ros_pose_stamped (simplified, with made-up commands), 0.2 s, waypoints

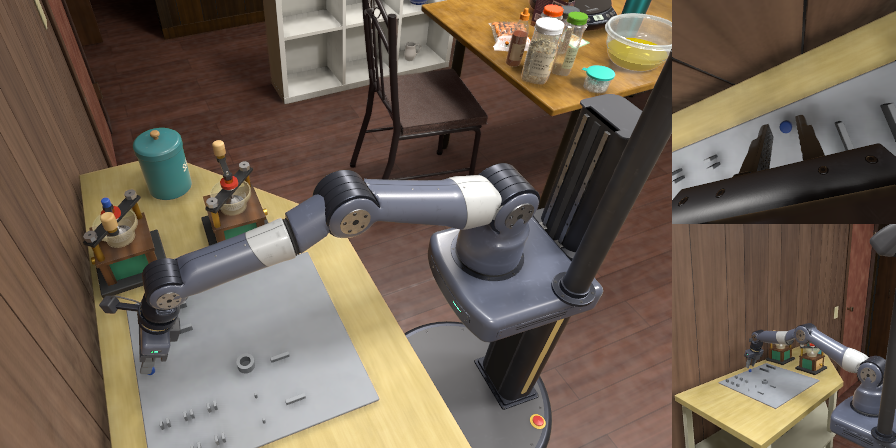R 825 19 52, 38 -2 -93, -6 -100 0, 32. Base. Camera 645 656 977, -22 -67 -71, -95 33 -1
pose: {position: {x: 0.8252, y: 0.0193, z: 0.0521}, orientation: {x: 0.981, y: -0.028, z: 0.193, w: 0.005}}
gripper: {position: 0.0315}
base: {forward: 0.0000, left: 0.0000, turn_left: 0.000}

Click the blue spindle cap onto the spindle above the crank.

pose: {position: {x: 0.8255, y: 0.0201, z: 0.0319}, orientation: {x: 0.981, y: -0.028, z: 0.193, w: 0.005}}
